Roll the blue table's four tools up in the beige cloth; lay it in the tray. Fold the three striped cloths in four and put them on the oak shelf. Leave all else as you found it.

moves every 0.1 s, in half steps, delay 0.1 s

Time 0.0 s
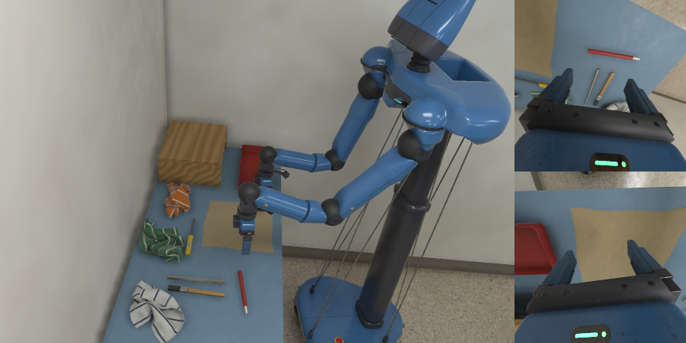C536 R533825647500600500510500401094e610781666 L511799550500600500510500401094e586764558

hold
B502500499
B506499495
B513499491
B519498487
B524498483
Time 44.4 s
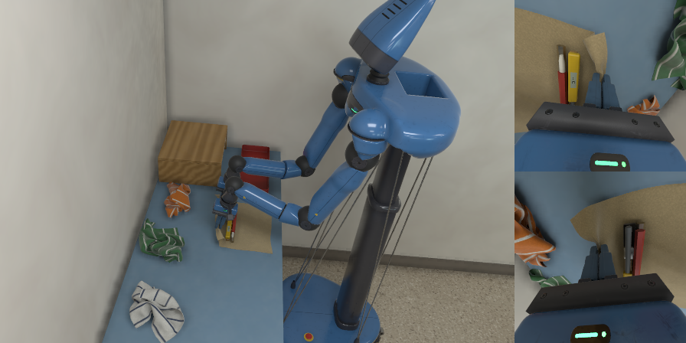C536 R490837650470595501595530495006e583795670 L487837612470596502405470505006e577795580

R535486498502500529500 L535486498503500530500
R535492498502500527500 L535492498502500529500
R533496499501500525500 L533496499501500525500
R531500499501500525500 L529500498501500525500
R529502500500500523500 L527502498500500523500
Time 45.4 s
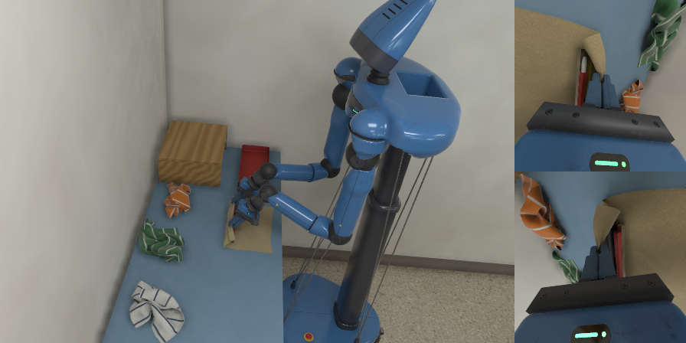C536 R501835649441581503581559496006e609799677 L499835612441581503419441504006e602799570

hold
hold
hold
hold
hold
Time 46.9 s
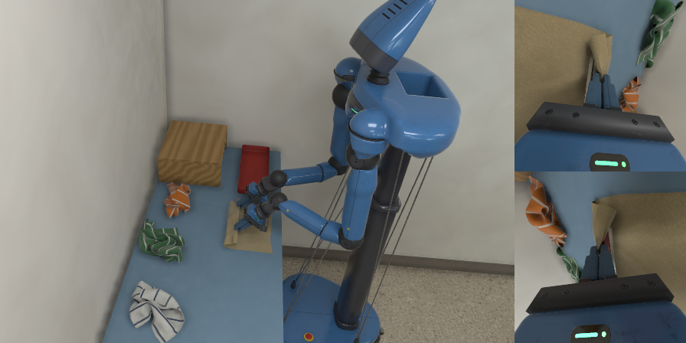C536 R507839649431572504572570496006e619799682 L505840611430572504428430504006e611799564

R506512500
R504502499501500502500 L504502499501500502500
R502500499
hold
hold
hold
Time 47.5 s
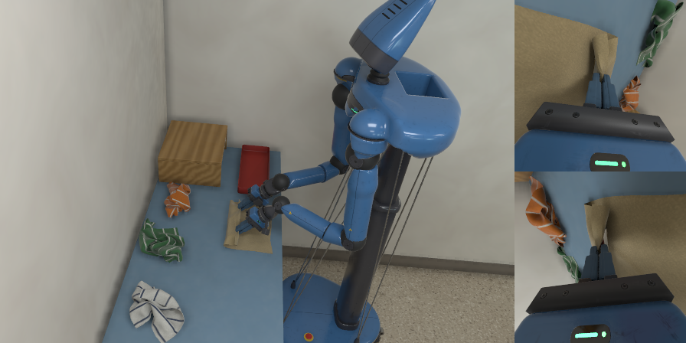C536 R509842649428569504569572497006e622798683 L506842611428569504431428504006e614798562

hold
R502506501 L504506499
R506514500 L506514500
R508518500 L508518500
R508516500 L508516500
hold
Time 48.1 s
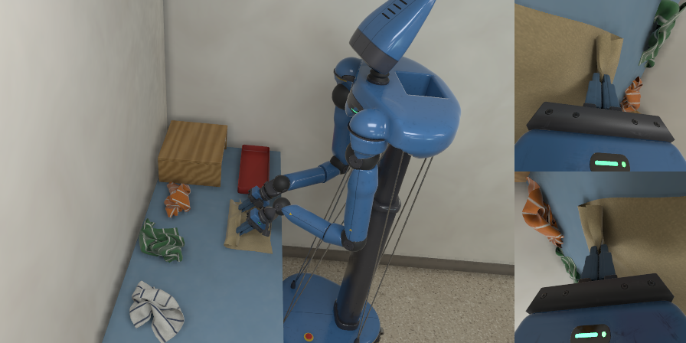C536 R510845649428569504569572497006e623798684 L508845611428569504431428504006e614798561

R502502499 L502502499
hold
hold
R500500500500500500505 L500500500500500500505
R500498500
hold
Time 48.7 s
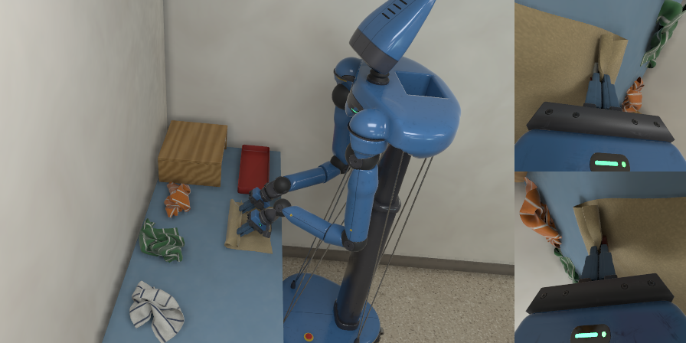C536 R510846648428569504569572497006e623798684 L508845611428569504431428504006e614798561

hold
R500500500500500500511 L502498499500500500511
hold
R502498499
hold
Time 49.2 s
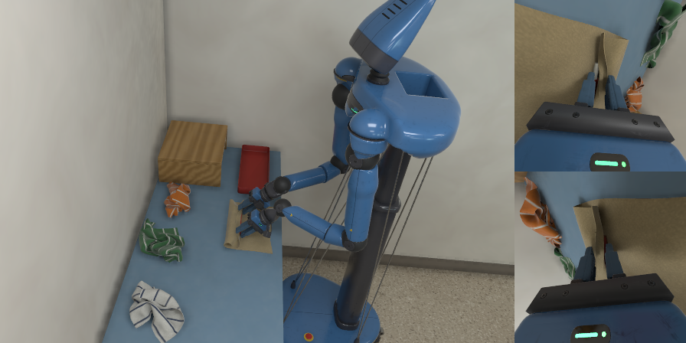C536 R510845649428569504569572497022e623798684 L508845611428569504431428504022e615798561

hold
hold
R513492500499500496504 L512492499501500496504
R523484500500500492508 L523484500500500492508
R520482498500500492500 L523480500500500492500
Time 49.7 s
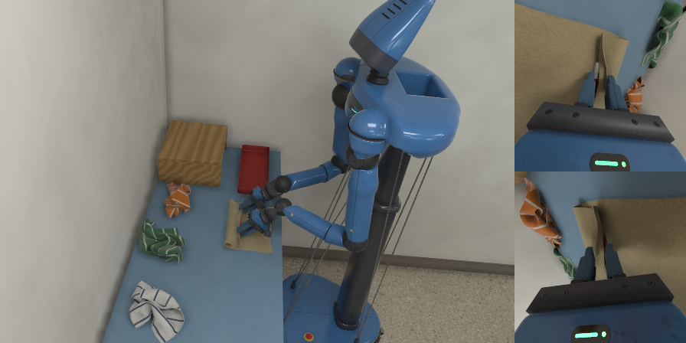C536 R513844648430572504572570496022e624798685 L511844611430572504428430504022e616798560

R515482500499500490513 L515480500499500490513
R508482500499500482500 L506482500499500482500
R500480500499500475505 L498482501499500475505
R494480500498500473500 L494480500498500473500
R490480501498500473505 L490478501498500473505
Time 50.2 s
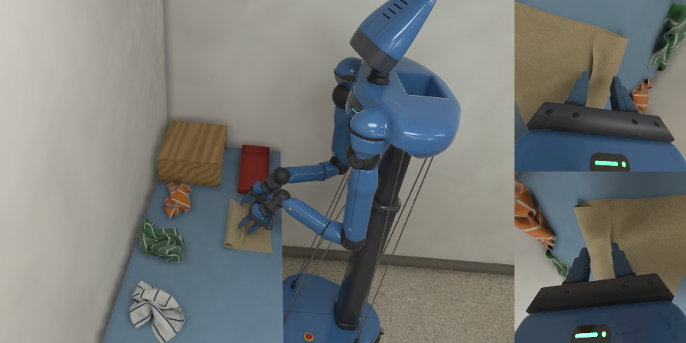C536 R515838648444583503583556496040e619799681 L512838611444583503417444504040e611799564

R488478501498500473500 L488480501498500473500
R487480500500500473505 L487482500498500473505
R487486500500500473500 L487486500498500471500
R485492500498500471503 L485492500498500471503
R485498500497500470500 L486496502498500471500
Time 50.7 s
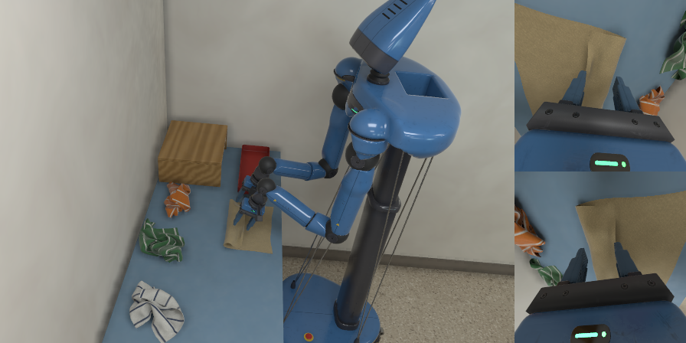C536 R512834648465594502594535496053e606799675 L509834611465594502406465505053e599799572

R486502502499500467503 L486500502497500468503
R486502502499500467500 L484502501498500465500
R484500501499500467503 L484502501499500467503
R482500501498502465500 L482500501499500467500
R479500500498500465503 L480500502498500465503
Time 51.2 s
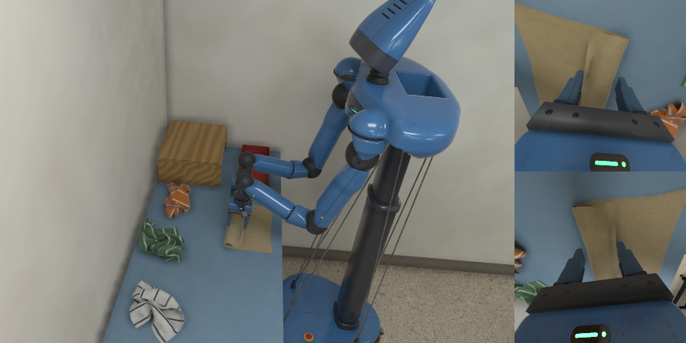C536 R507834649496600500600504495059e587796670 L505835611496600501400496506059e581796579

R479502500499500469500 L479500500497500468500
R484502501500500477500 L482502501498500473500
R492500500 L488500501500500485500
hold
hold
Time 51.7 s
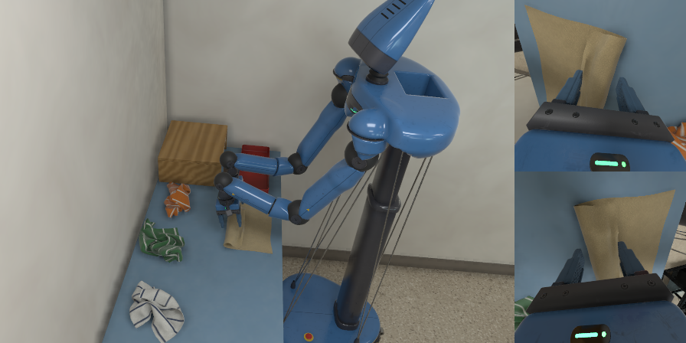C536 R503835649517599499598483495062e570790667 L500835612519598499402519506062e564788584

hold
R500500500500500500500
hold
L498502501
hold
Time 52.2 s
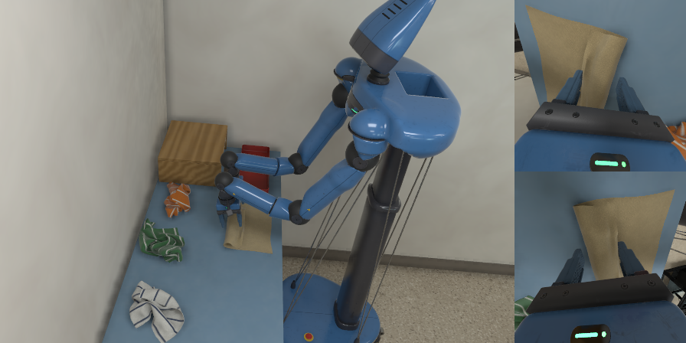C536 R503835649517599499598483495062e570790667 L500835612519598499402519506062e564788584

hold
hold
L500500500
Re502492499 Le500492500
R500502500e502484501 L500502500e500482500
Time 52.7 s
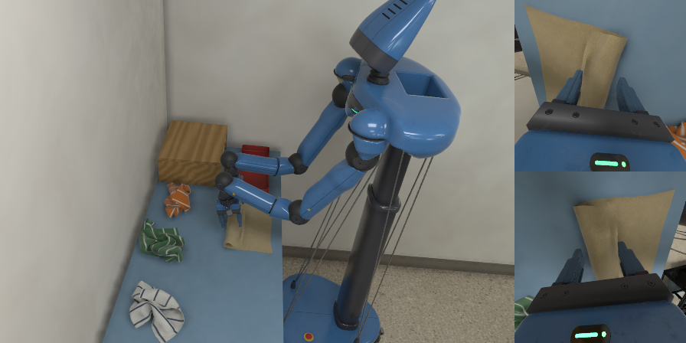C536 R503835649516599499599484495062e570790667 L500835612519598499402519506062e564788584

Re504476501 Le502474499
Re504470501 Le502470499
Re504466501 Le502466499
Re502466501 Le500466500
Re502468501 L500500500e500466500
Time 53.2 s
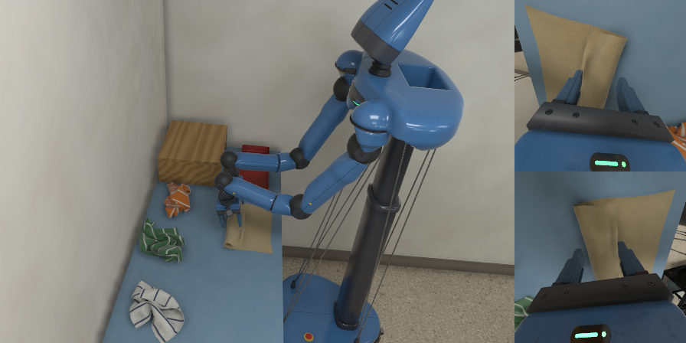C536 R503835649517599499598483495062e571783668 L500835612519598499402519506062e564781584

Re502472501 L500498500e500470500
R500498500e500476500 Le500476500
Re500484500
hold
hold
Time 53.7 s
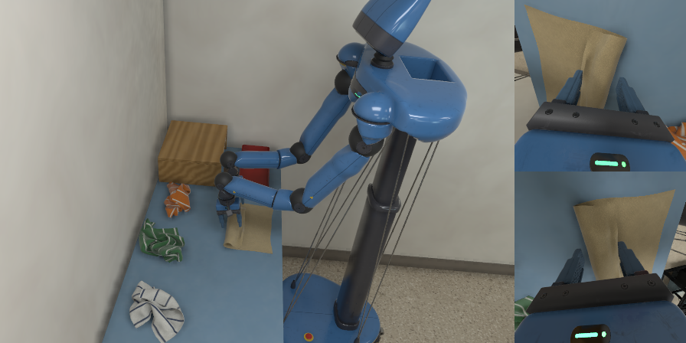C536 R503835649517599499598483495062e571775668 L500835612519598499402519506062e564774584

hold
hold
R500506494501500504500 L502506506499498504500
R500514485500500508500 L501512512501498510500
R499516484501502510500 L503516512501500512500
R498516486501502510497 L502516508500500513497
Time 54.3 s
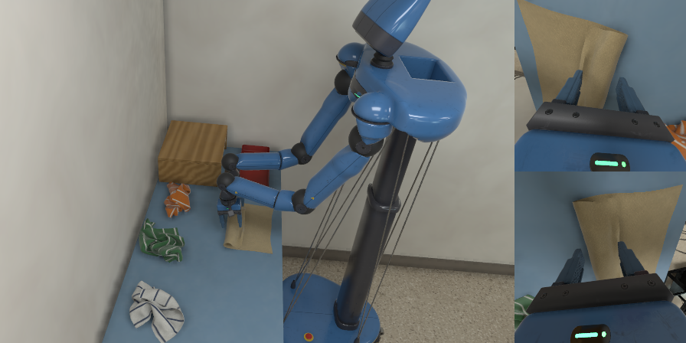C536 R503837647513599500599487495062e573776667 L500837613514599500401514505062e566775584

R497518488499500511500 L502518506499500511500
R498520492499500511500 L500518506501500510500
R499520498 L499520504500500508500
R500520500501500504500 L500522500500500506500
R500522500502500506500 L499522498500500506500
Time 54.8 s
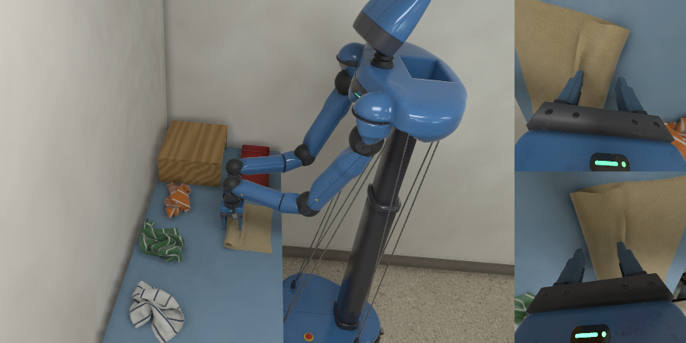C536 R502843645505600500600495494059e576777667 L501843615505600499400505505059e571777583

R500524500500500506500 L500522500
R502524499499500504500 L502524499501500504500
R502522499501500504500 L500522500502500506500
R502516499 L502516499
L502516499
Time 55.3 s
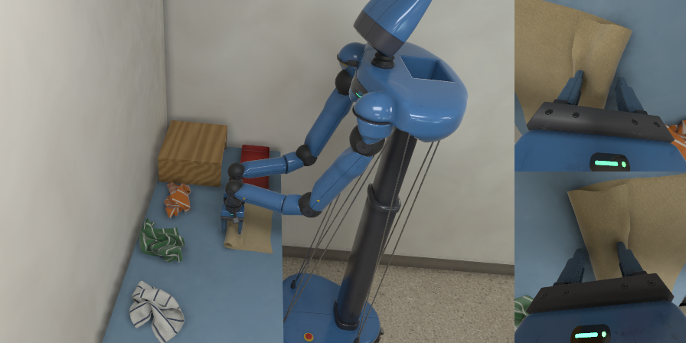C536 R502847645500600500600500494059e578778667 L501847615500600500400500505059e572777583

hold
hold
hold
hold
R500504500 L500504500
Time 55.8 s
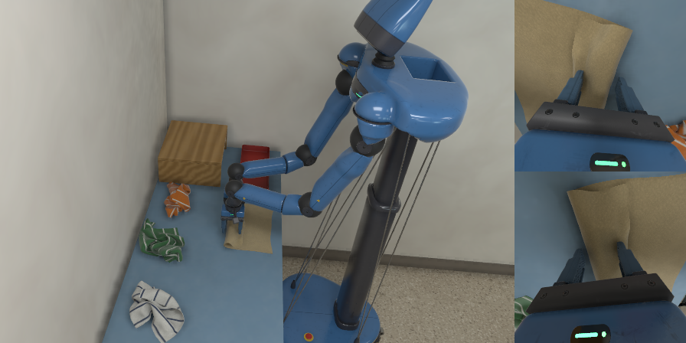C536 R502847645501600500600499494059e577778667 L501847615501600500400501505059e572777583

R500492500 L500492500
R498484501 L498484499
R500480500499500502506 L500482500501500502505
L504488501
R506494500500500500510 L508494500500500500510
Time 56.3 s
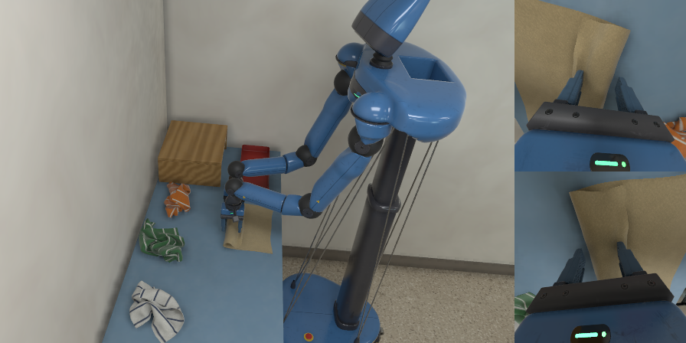C536 R502844645500600500600500494059e579778667 L500844615500600500400500505059e573778583

R508498500 L508496500
R508500500500500500505 L506500500500500500508
R506500500 L506502500
R504500499
R504504499 L504504499
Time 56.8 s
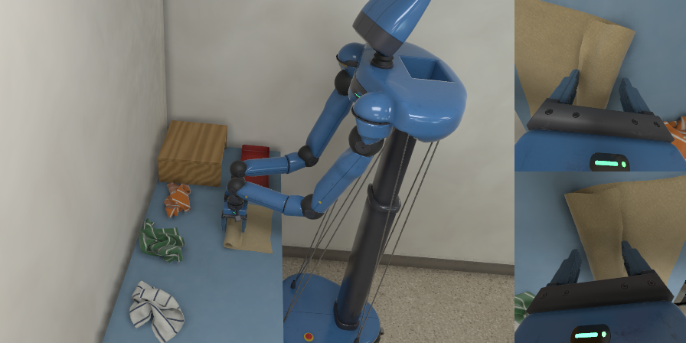C536 R504844645500600500600500494074e581779668 L502844615500600500400500505074e575779582

R502510499 L502510499
R500516500 L502516499
R500516500 L500516500
R500514500 L500514500
R500512500 L500510500
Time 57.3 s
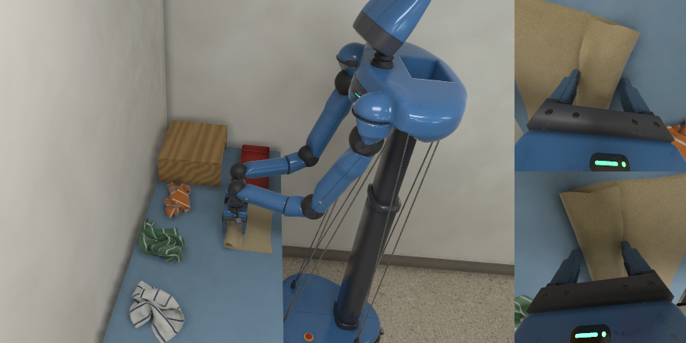C536 R505847645500600500600500494074e580779668 L503847615500600500400500505074e575779582

R500508500 L500508500
R501506502 L500506500
hold
hold
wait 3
L502500499
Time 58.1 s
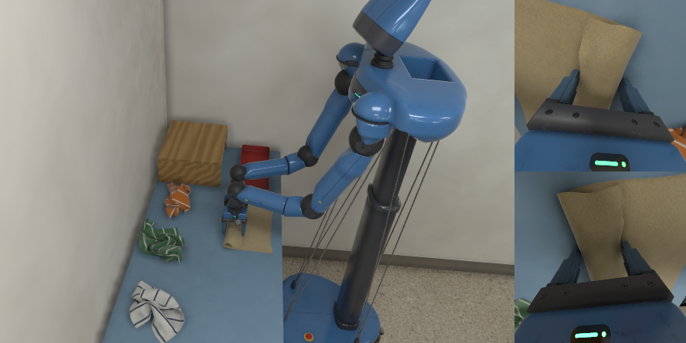C536 R504849645500600500600500494074e580779668 L503849615500600500400500505074e575779582

hold
hold
hold
R498500499500500500495 L498500501500500500495
R496500499
R496500499 L496498501
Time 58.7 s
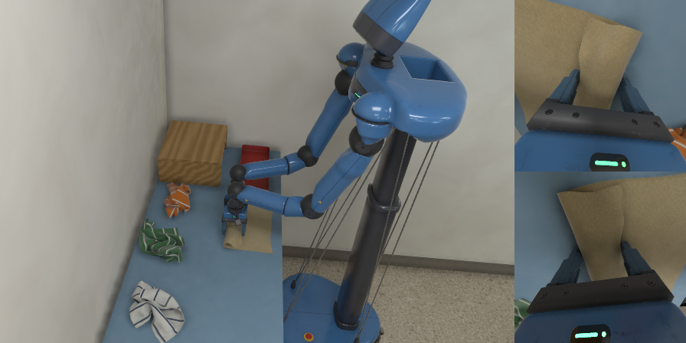C536 R504849645500600500600500494074e580779668 L503849615500600500400500505074e575779582

R496500501 L496498499500500500495
L496500499
R498500501 L496500501500500500495
R498500501500500500495
L500498500500500500495
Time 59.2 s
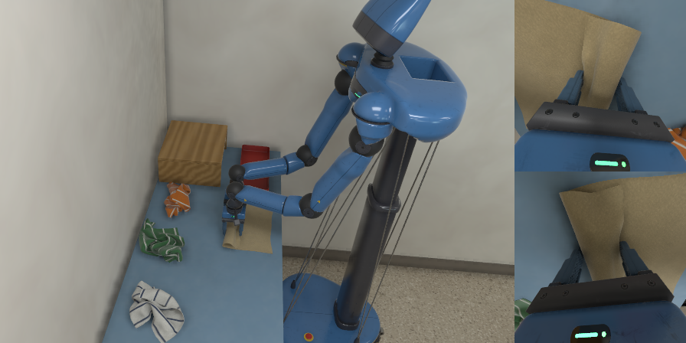C536 R503849645500600500600500494064e579778667 L502849615500600500400500505059e574778583

R500498500500500500495
L500500500500500500495
R499500498500500500495
L500500500500500500495
R500500500500500500495
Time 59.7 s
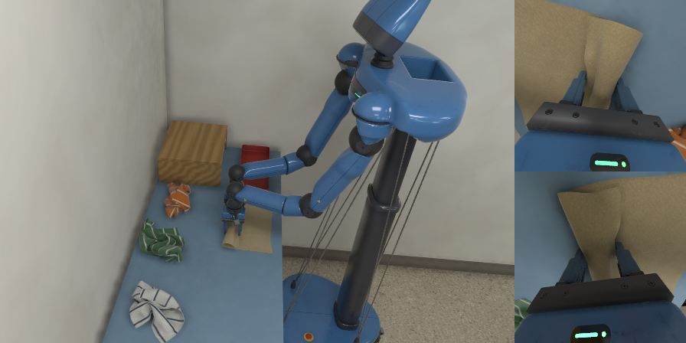C536 R503849645500600500600500494054e579778667 L502849615500600500400500505048e574778583

L500500500
R500500500500500500495
hold
R502500499500500500495
hold
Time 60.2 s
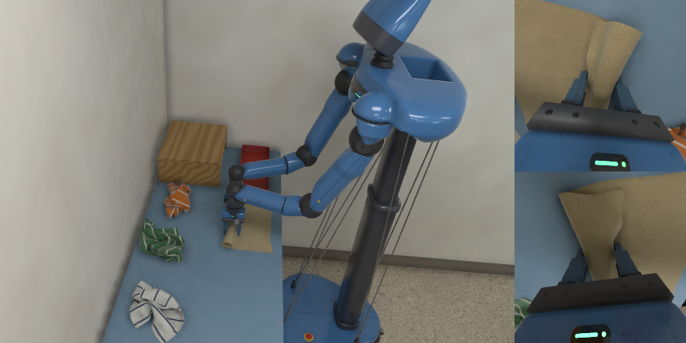C536 R502849645500600500600500494050e578778667 L501849615500600500400500505046e573778583

hold
hold
R504504501
L502500499500500500495
hold
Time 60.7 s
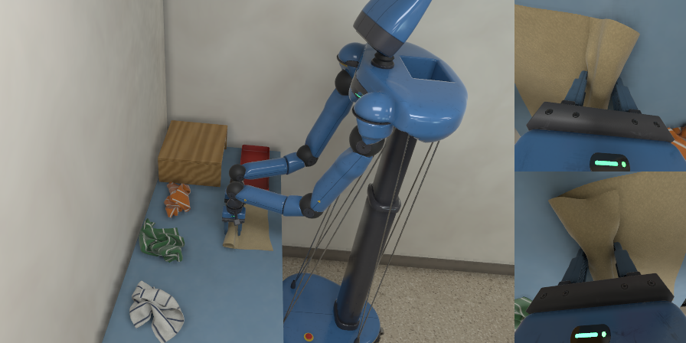C536 R503849645500600500600500494048e579778667 L502849615500600500400500505046e574778583

hold
R501504502500500500495 L500500500500500500495
L500500500
R498502501 L498500501500500500505
hold
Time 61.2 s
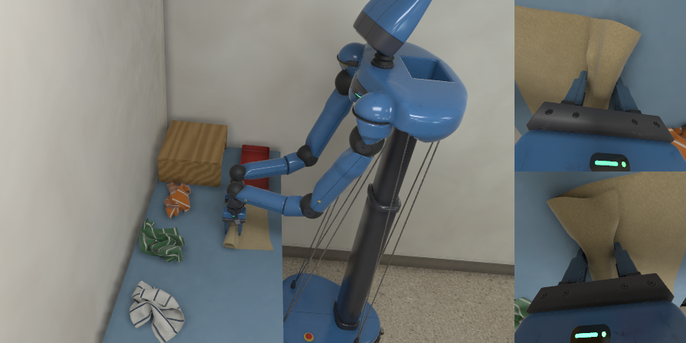C536 R504849645500600500600500495049e579779668 L502849615501600500400501505046e574778582

hold
L492504500
hold
hold
R496504501499500498495 L496506499498500501495
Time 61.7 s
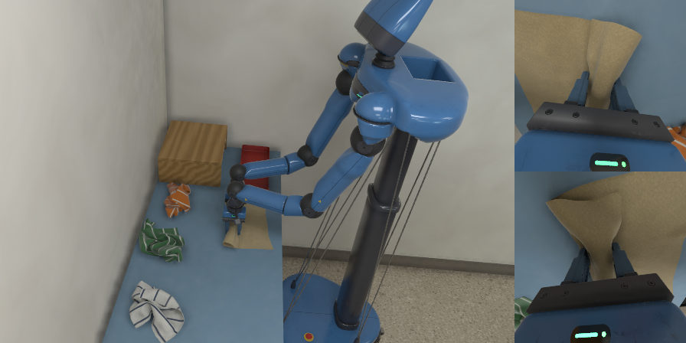C536 R503849645500600500600500494043e579778667 L502849615501600500400501505041e574778582

R500500500
R504498499500500500495
hold
R502500499501500502495
L500500500500500500495
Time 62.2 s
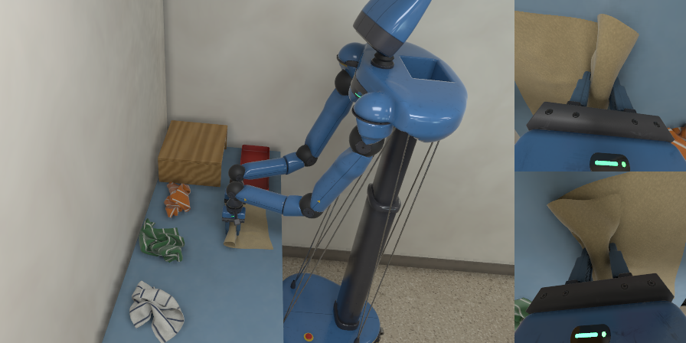C536 R503849645500600500600500494029e579778667 L502849615500600499400500505036e574778583

R498502501500500500495
L498502501500500500495
R498502501500500500495
R501504502500500500505 L500502500502500499495
hold
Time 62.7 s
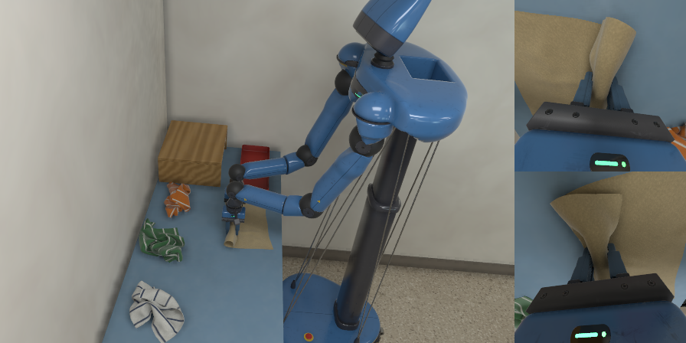C536 R502848645499600500600501495028e579778667 L501849615499600500400499505029e574778583

R506506500 L506504498499500498495
R506506500501500498505
hold
L502506499500500500505
hold
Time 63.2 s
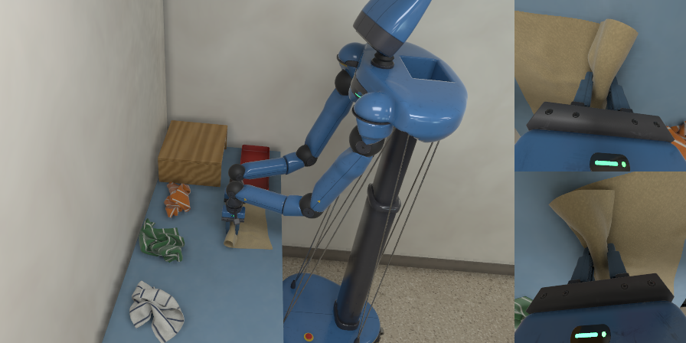C536 R502848645500600500600500495028e578778667 L501848615499600500400499505029e574778583

hold
R506506500
hold
hold
hold
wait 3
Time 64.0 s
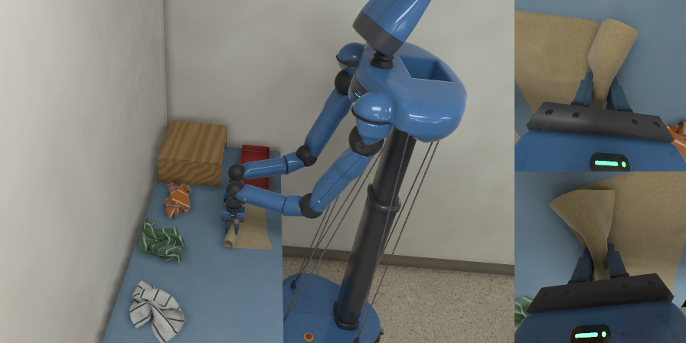C536 R502848645500600500600500495028e578778667 L501848615499600500400499505029e574778583

hold
hold
hold
hold
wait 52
R506502500500500506500 L506502498499500504500
